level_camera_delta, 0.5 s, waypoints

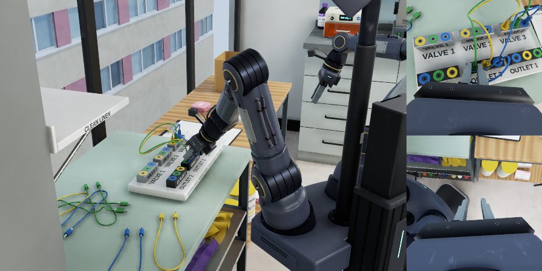R 405 576 1653, -37 93 6, 17 0 99, 30. L -53 704 1444, -51 77 39, 60 0 80, 12. Base. Camera 788, 0 40 92, 100 1 0

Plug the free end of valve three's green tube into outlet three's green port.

R499500501500500500500 L501511499497500497488 B500500500
